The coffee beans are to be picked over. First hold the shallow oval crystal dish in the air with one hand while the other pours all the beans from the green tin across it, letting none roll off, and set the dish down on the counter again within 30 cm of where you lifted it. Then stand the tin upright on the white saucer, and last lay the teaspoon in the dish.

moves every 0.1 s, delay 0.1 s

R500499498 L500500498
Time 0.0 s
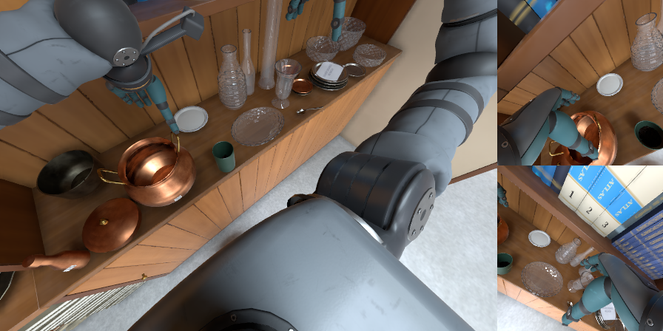C562 R533536355500600500437500578096t515488623i521606624m504606625r487607622l472604602e584537311 L451565323500600500563500423096t515512623i521394624m504394625r487393622l472396602e419525255

R500500498 L500499498
R500504498e500504500 Le502502501
R500509498e499509500 Le503505501
R500512498e499513501 L500499499e504507501
R499514498e499515501 Le504508500
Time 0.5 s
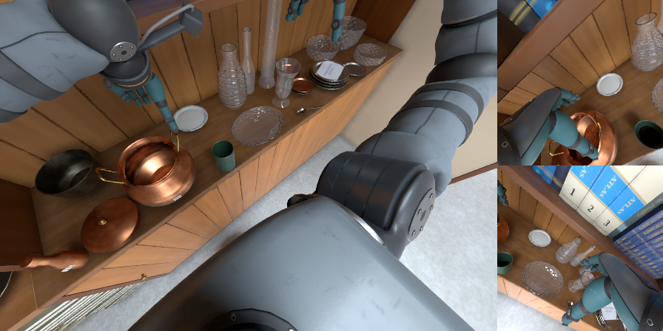C562 R533537355500600500437500578096t515488623i521606624m504606625r487607622l472604602e584538311 L451562323500600500563500423096t515512623i521394624m504394625r487393622l472396602e420524255

R499516499e499517501 Le504509500
R500517498e499518501 Le504510500
R500517498e500518500 Le505510500
R500515498e500516500 Le505509500
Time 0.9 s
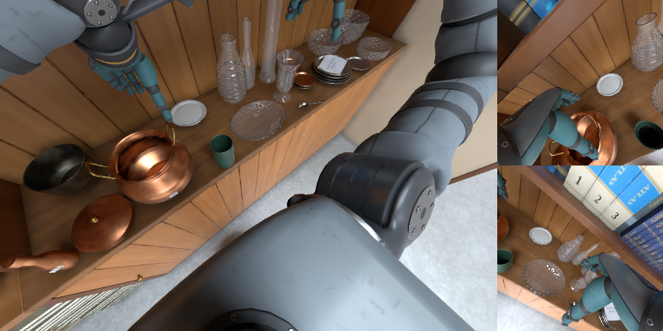C562 R533536355500600500437500578096t515488623i521606624m504606625r487607622l472604602e584538311 L451554323500600500563500423096t515512623i521394624m504394625r487393622l472396602e421520255

R500512498e500513500 L500500498e504508500
R500510498e500510500 Le503506501
R499505499e500506501
hold
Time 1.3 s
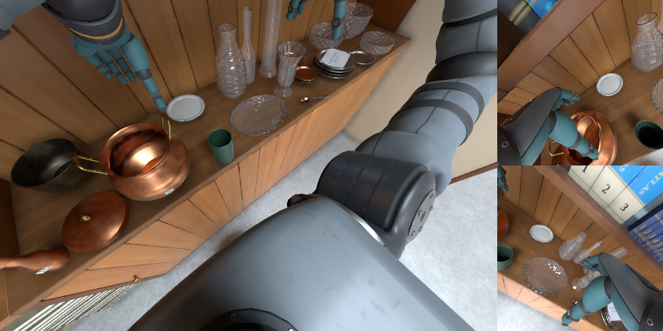C562 R533536355500600500437500578096t515488623i521606624m504606625r487607622l472604602e584537311 L451549323500600500563500423096t515512623i521394624m504394625r487393622l472396602e422517255

R500500498
hold
hold
hold
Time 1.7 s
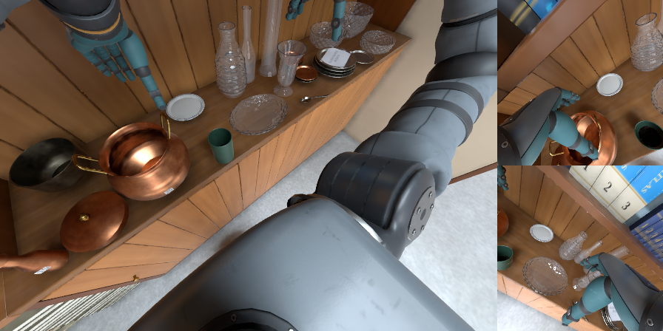C562 R533536355500600500437500578096t515488623i521606624m504606625r487607622l472604602e584537311 L451549323500600500563500423096t515512623i521394624m504394625r487393622l472396602e422517255

R495503498500499501500t500504501i500496501m500496500r500496500l500497502 L502502499501500498500t500498500i500501500m500501500r500501500l500501500
R490508497499497502500t500510501i500490501m500490500r500490500l500493504 L505504499503501496500t500493502i500504501m500502500r500503500l500502501
R484514497499494503500t500511501i500488501m500488500r500488500l500491505 L510506499504502494500t500496501i500503501m500503500l500501501
R479519497500492504500t500512500i500488500m500488500r500488500l501491504 L514509500505503491500t500499501m500503500r500503500l500502502
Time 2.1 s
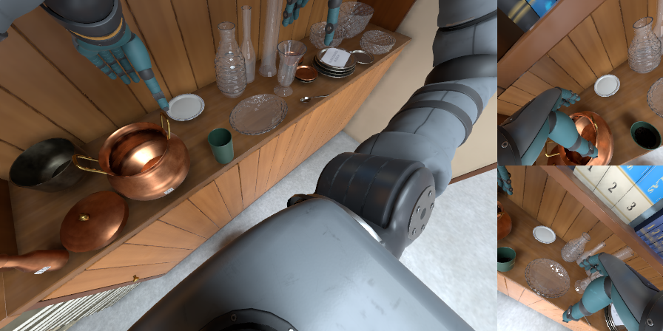C562 R528540355497600499433499574085t515497624i521596626m504598625r488598622l472598606e584538311 L454550323506600503562499422096t515507624i521397625m504396625r487396622l472397603e421519254

R478524497502491504500t500512500i500489500m500488500r500488500l501490504 L518512501507504488500l500501501
R479528497504490503500t500512500i500489500m500488500r500488500l500491502 L520514502509504485500t499500500i500502500m500502500r500502500
R484528497508489501500t500513500i500488500m500488500r500488500l500490501 L522516502509504484500t500499500l500501500
R490527497512490499500t500512500i500489500m500488500r500488500l500488500 L523517501509504484500t500498500i500502500m500503500r500502500
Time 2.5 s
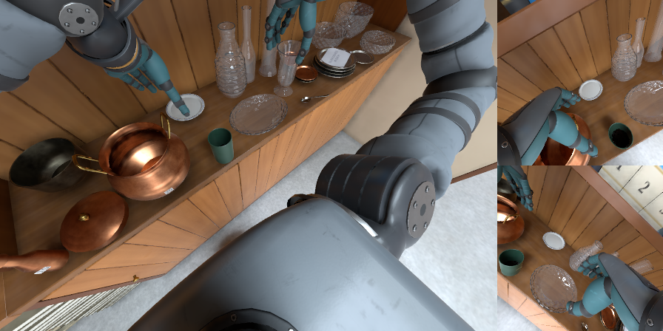C562 R519553354494600507421491561053t515513624i521580626m504581625r488581622l473584609e587543308 L465557325530594515556496417094t515507624i521400625m504398625r488398622l472400605e416528254

R495526498515491498500t500511500i500488500m500488500r500488500l500489500 L524516501509505485500t500495501i500502501m500502500l500501501
R498526499516492497500t500509500i500495500m500495500r500495500l500494500e509519485 L523516502509505485500t500498500i500502500m500502500r500502500l499500500
R499526499516492496500t500502500i500495500m500495500r500495500l500495500 L523517502509504484500t500496501i500503500r500502500l500499500
R498523499515492497500t500502500m500497500l500496500 L521516502509504485500t500491501i500505500m500503500
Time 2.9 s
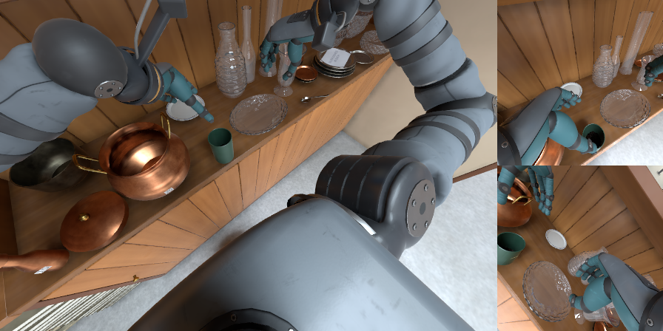C562 R518563355496596527415483549036t515522624i521572626m504573625r488573622l473576609e591551301 L475564327549584524550495413088t515504625i521402626m504400625r488400622l472401605e413541253

R499514499509495498500t500502500i500497500m500498500l500497500e506505489 L512510501506503491500t500499500i500499500m500501500
R500504498t501512497i500492498m500497499e505494494 L504503499t500503499
Rt500501500i500499500m500499500e504488496 Le500497501
Rt500499500i500501500e504489497
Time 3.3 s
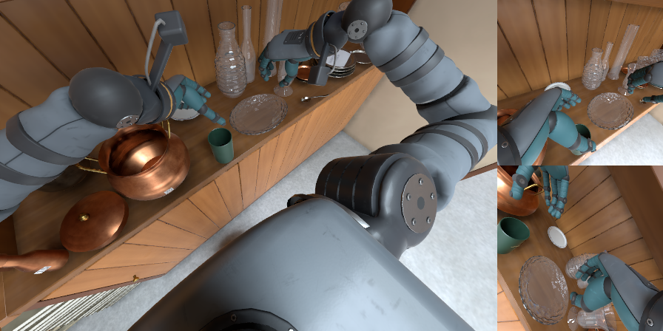C562 R518567356497594534412481544024t516528623i521566625m504570625r488571622l473573609e594550297 L479566328557578526547496412087t515504625i521401626m504402625r488401621l473402606e412545252

R500499499e501488499
Re501488499
Re502488498
Re503489497
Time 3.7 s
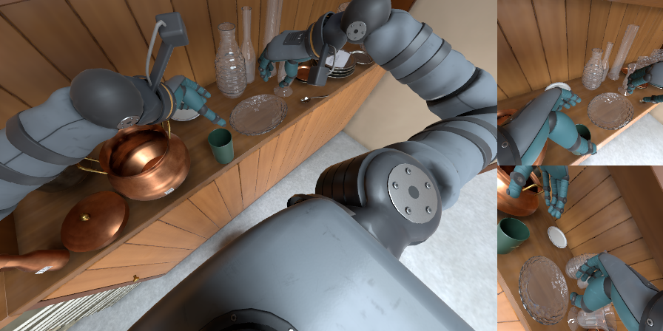C562 R518568356497594534412481544031t515524624i521570625m504570625r488571622l473573609e595546296 L479566328557578526547496412088t515505624i521401626m504401625r488401621l473402606e412545252

Re502488497 Le501500502
Re501488497
Re500488497
Re501487497
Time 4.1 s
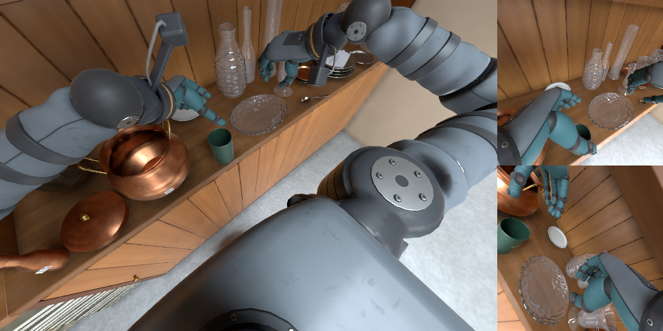C562 R518567356497594534412481544031t515524624i521570625m504570625r488571622l473573609e595540294 L479566328556578526547496412088t515505624i521401626m504401625r488401621l473402606e412545252

Re500488498
Re500485497
Re499483497
Re499484497
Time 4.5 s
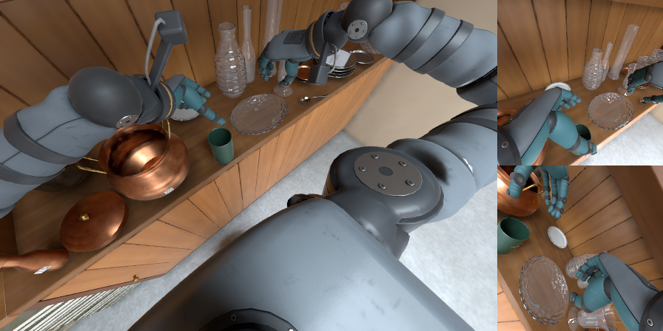C562 R518567356497594534412481544031t515524624i521570625m504570625r488571622l473573609e596533293 L479566328556578526547496412088t515505624i521401626m504401625r488401621l473402606e412545252

Re498483497
Re498481496
R500500498e496481497
Re496480496
